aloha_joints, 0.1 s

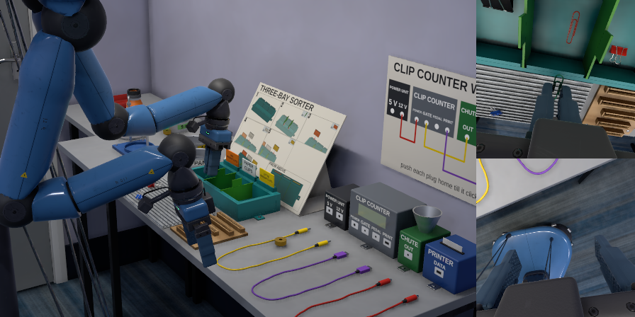R joints 6 -27 137 1 -98 -6, 303 -235 139, 21 0 -98, 0 -100 0, 94. L joints 9 16 87 0 -112 3, 496 278 101, -15 -3 -99, 20 -98 0, 10. Torso joints 761. Base. Camera -109 -1547 851, 33 88 -35, 94 -35 0
[0.152, 0.284, 1.511, 0.009, -1.950, 0.049, 0.11, 0.111, -0.478, 2.391, 0.022, -1.705, -0.107, 1.00, 0.761, 0.000, 0.000, 0.000]

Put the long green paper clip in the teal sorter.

[0.181, 0.404, 1.325, 0.004, -1.895, 0.010, 0.10, 0.112, -0.478, 2.391, 0.022, -1.706, -0.108, 1.00, 0.761, 0.000, 0.000, 0.000]
